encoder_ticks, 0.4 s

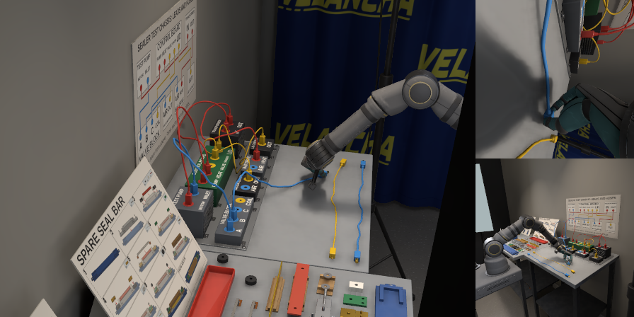R joints 9 54 9 84 -77 65 73, 524 -179 12, -46 -54 -71, 76 -65 0, 2, tips 12 28 104, 14 50 105, 5 37 60. Torso joints 575. Base. Camera 453 1684 969, 15 -88 -44, -98 -19 3
2148,2668,2154,3003,1171,2783,2873,2,12,28,104,14,50,105,5,37,60,575,0,0,2048

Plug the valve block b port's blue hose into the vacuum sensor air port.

2159,2636,2160,3025,1178,2766,2876,0,15,51,95,17,28,95,5,37,56,575,0,0,2048
